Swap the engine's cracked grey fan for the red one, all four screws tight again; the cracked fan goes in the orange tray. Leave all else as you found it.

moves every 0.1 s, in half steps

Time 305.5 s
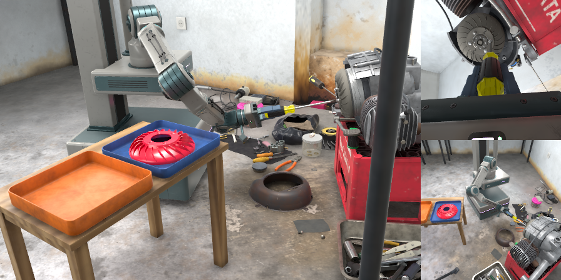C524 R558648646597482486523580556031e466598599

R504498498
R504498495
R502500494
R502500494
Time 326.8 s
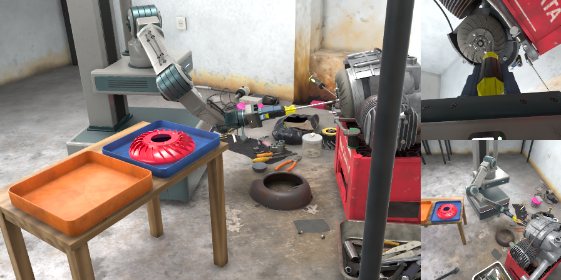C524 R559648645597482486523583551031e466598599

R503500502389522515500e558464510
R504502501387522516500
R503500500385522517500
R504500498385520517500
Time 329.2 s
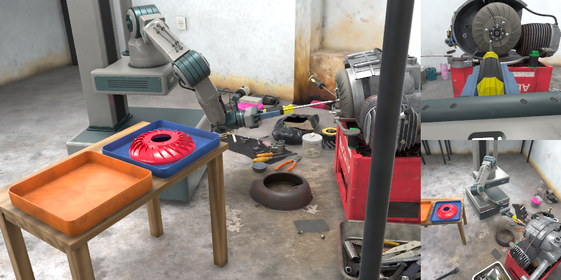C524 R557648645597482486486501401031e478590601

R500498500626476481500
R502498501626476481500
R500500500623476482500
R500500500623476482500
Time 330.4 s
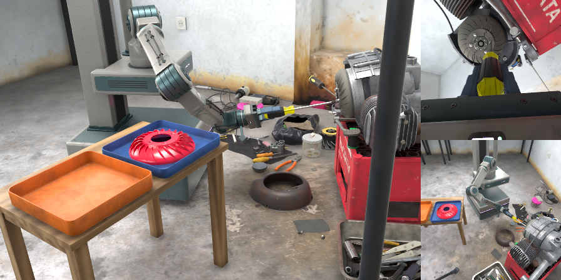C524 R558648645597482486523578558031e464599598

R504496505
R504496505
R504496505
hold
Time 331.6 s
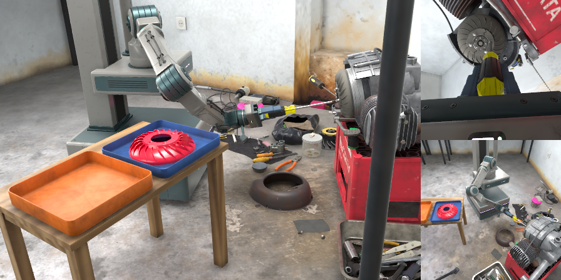C524 R558648645597482486523578559031e465599599

R503500500457508507500
R503500500415516512500e545468504
R504500501389520515500
R504502498387520516500
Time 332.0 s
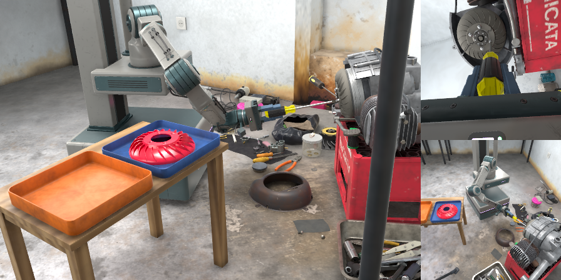C524 R559648646597482485519598506031e471595600

R504502498385520517500
R504500498385520517500
R504500498385522517500
R504500498388520517500
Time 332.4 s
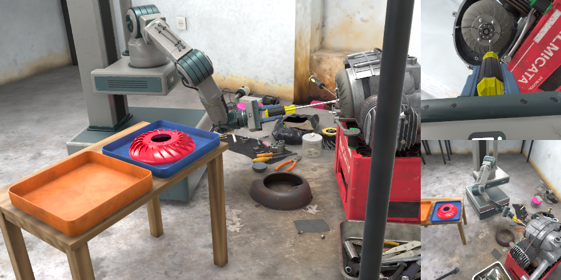C524 R559648646597481485504574433031e482589603

R502500497388520517500
R502500497385520517500
R502500497385522517500e544472524
R502498497385522517500e525482514
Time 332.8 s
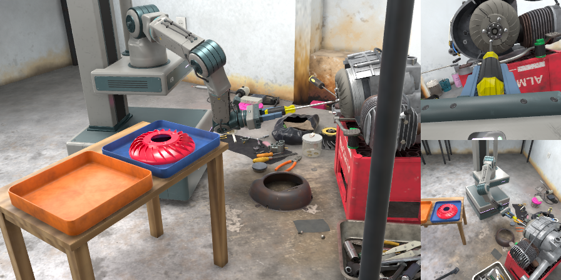C524 R558648645597482486486505401031e492583609

R502496497387520516500e509490505
R502496497387520516500e503492500
R504496498387522516500e500494497
R504494498392520515500e497498498
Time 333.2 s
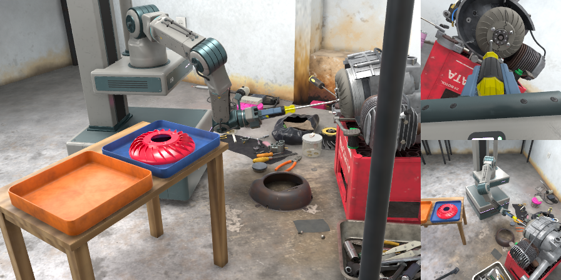C524 R558648645597482486478441423031e493582609

R504496498430514509500
R501496498470506502500e495500496
R494500501e488510493
R487500500507498498500e477512484
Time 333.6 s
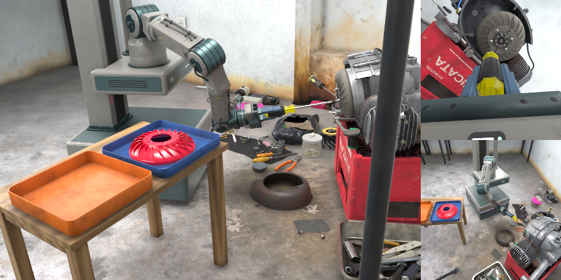C524 R558648645597482486477419446031e492582608

R488502503547492491500e462524478
R495498504592482486500e446528471
R500498503618478482500
R500498500623476482500e449528478
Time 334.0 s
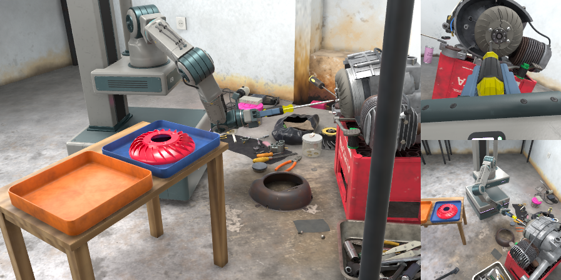C524 R557648645597482485480469407031e483588603

R500500500625476483500
R502498501626474481500
R500498503626476481500
R500498503623476482500
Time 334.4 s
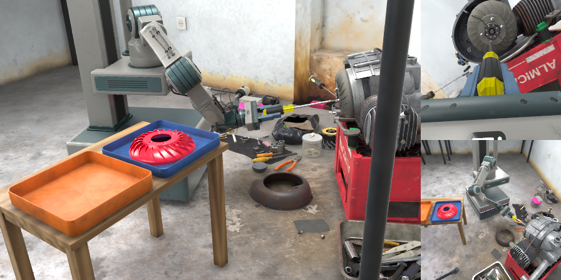C524 R557648646597482485497554416031e472594600

R500500503623476482500
R502500501625476483500e465522496
R500500500626476481500e478514498
R500498500626476481500e498500499
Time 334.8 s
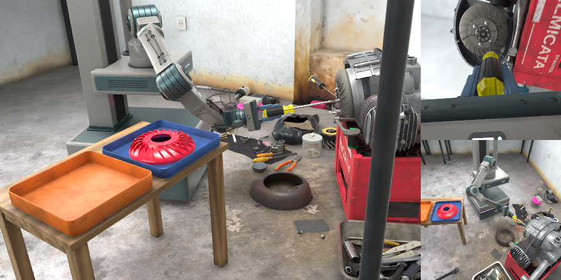C524 R557648646597482485516598487031e465599599

R500500500624476480500e496504499
R500498500618476482500e503496500
R503498500585484488500
R506498499548492494500
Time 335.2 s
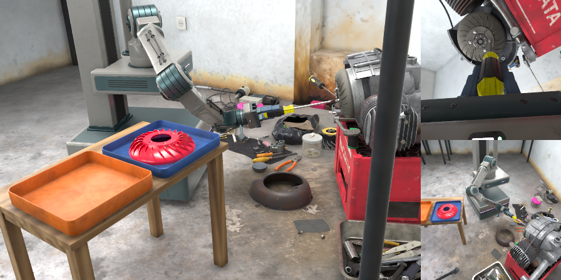C524 R557647646597482486523582552031e465599599

R504500498518498496500
R504500495506498499500
R502500494
R502500494
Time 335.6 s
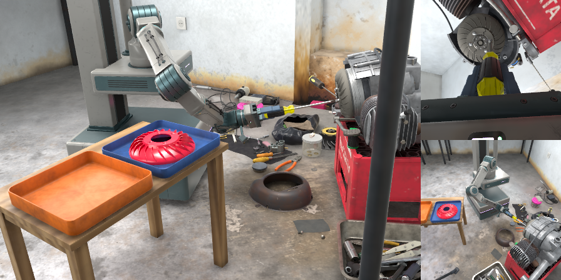C524 R557648646597481487523577559031e464599598

R502500494
R503500492
R503500492
hold
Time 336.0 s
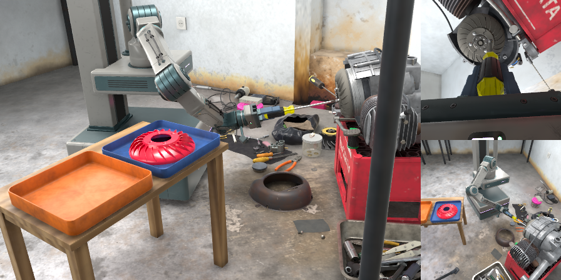C524 R557648645597481487523577559031e464599598

R507498498
R510496500
R512496501
hold
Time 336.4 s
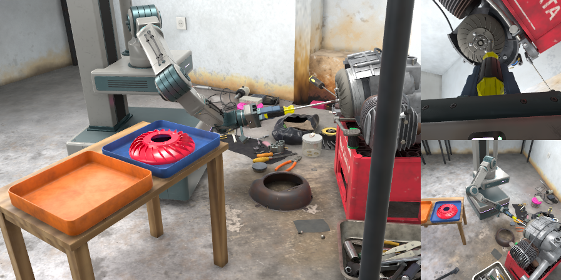C524 R558648645597481486523577559031e464599598

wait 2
R507498498
R502498497
hold
R504500495
R504500495
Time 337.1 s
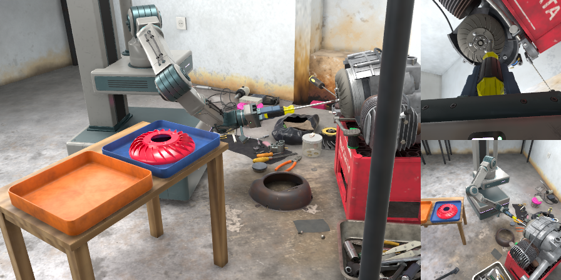C524 R557648645597482486523577559031e464599598

R503500492
hold
R503500492
hold
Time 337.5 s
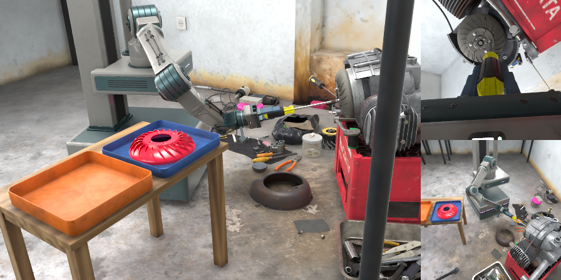C524 R557648645597481487522577559031e464599598

hold
R506498499
R508498503
R506498505
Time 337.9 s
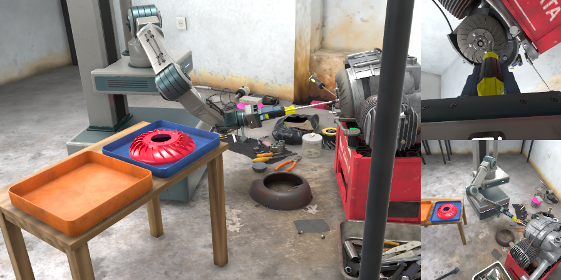C524 R558648645597482487523577559031e464599598

hold
hold
R504498501457508507500
R504498501412518513500
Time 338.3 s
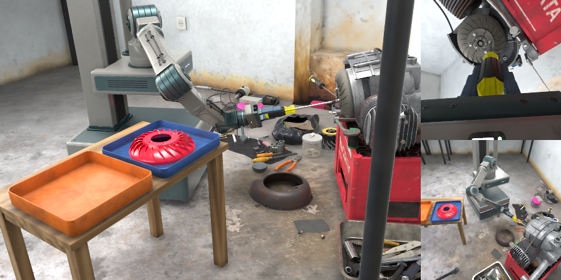C524 R558648645597482486523582552031e465599599

R504500501388522517500e557464509
R503500500387522516500
R503500500387520516500
R504500498387520516500
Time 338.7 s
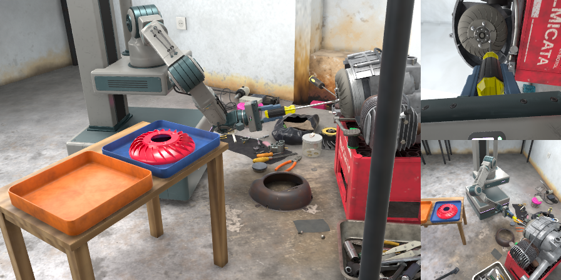C524 R558648645597482486515596476031e476592601

R504500498387522516500
R504500498385522517500
R504500498385522517500
R504498498385522517500
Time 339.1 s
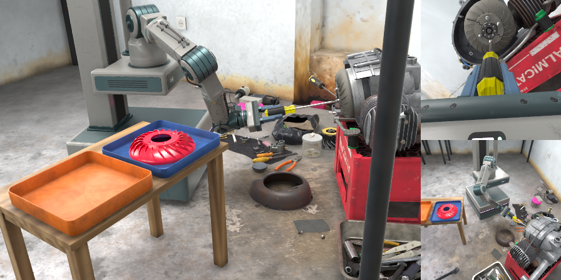C524 R558648645597481486497551414031e487586605

R504498498387522516500e546474526
R502496497388520517500e528482516
R502496497387520516500e512490507
R502496497385522517500e501492498
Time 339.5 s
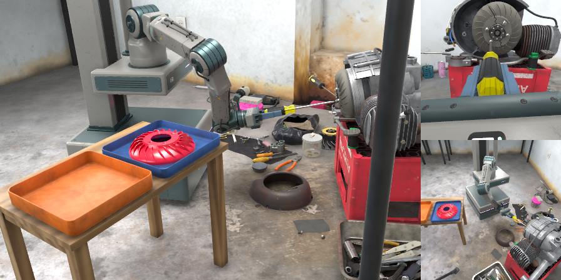C524 R558648645597482486482476405031e493582609

R503496500387522516500e498500499
R503496500392520515500e504492501
R503496500429514510500
R503498500469506504500
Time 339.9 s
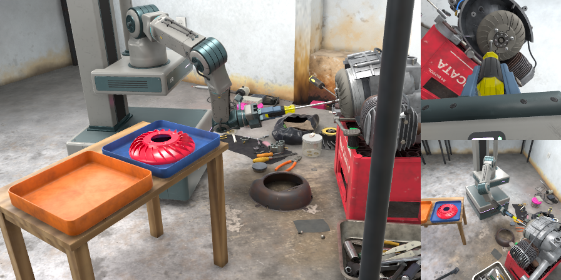C524 R558648645597482486477420444031e494581609

R494500501e494502495
R489500501507498498500e472518484
R488500503547492491500e446530468
R493500502592482486500e434536464
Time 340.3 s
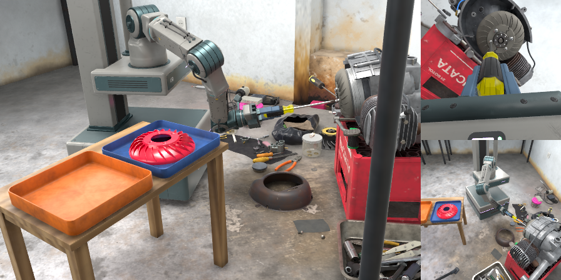C524 R557648645597482486477426437031e489584606

R498498499619478484500
R500500500625476483500e449526478
R502500501625476483500
R502500501624476480500
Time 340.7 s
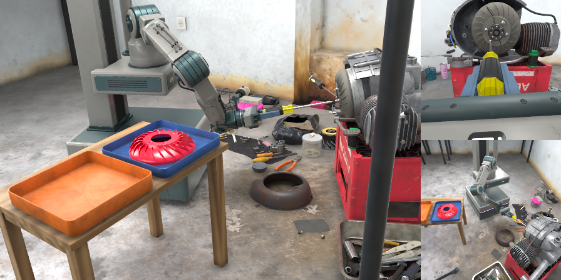C524 R557648645597482485484491402031e478590601

R500498500624476480500
R500498500624476480500
R500500500623474482500
R500500500625476483500e464522495
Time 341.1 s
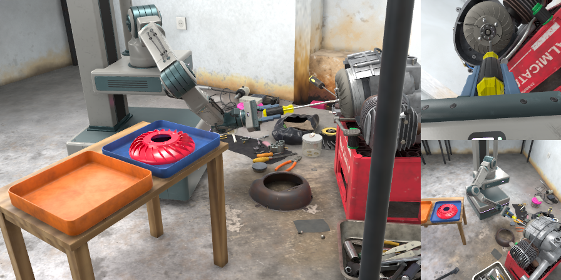C524 R557648645597482486505578437031e467597599

R501500498625476483500e478512496
R502498501626476481500e498500499
R500500500624476480500e497502500
R500500500618478482500e504496501
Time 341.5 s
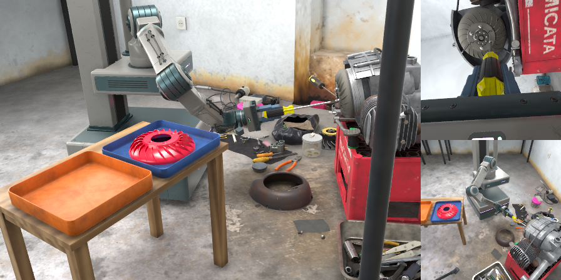C524 R557648645597482486521596520031e464599598

R503500500585484488500
R506498499548490494500
R504498501518496496500
R503498502
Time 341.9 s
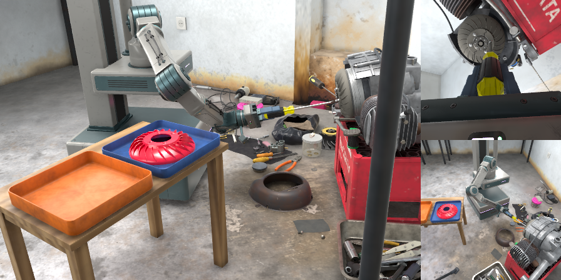C524 R557648645597482486523578559031e464599598

R503496502
R503496502
R504496505
R504496505
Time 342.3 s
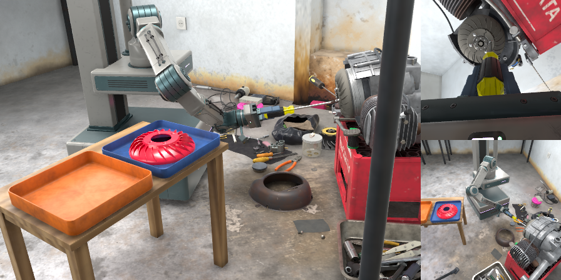C524 R557648645597482485523577559031e464600599

R505496506
R504496505
R504498501
R505498496
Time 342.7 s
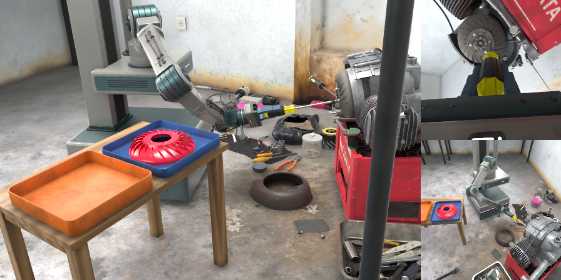C524 R558647646597482485524578559031e464600599

R505500494
hold
R504498498
R503498500500500500500
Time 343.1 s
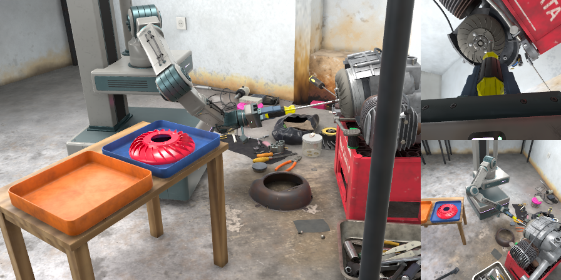C524 R558648645597482486523578559031e464600599

hold
R503498500476504504500
R503498500434512510500
R503500500402518515500
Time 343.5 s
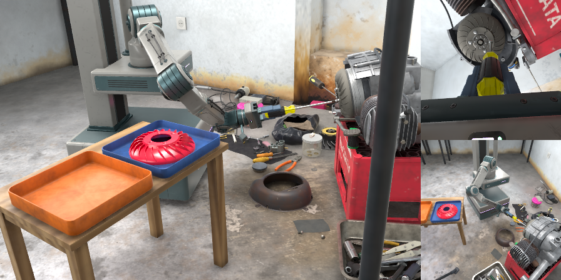C524 R558648646597482486523583550031e467598599

R503502500389520515500
R503502500387520516500
R503502500385520517500e562460515
R504500498385522517500
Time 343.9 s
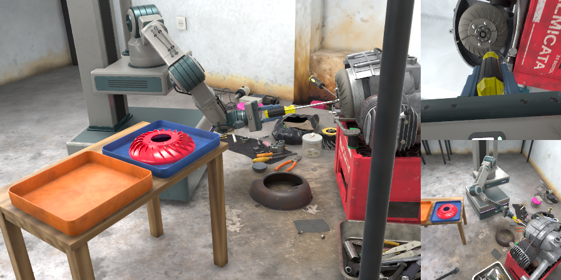C524 R558648646597482486513593467031e477592601

R504500498385520517500
R502500497385520517500
R502500497385520517500
R502500497387522516500
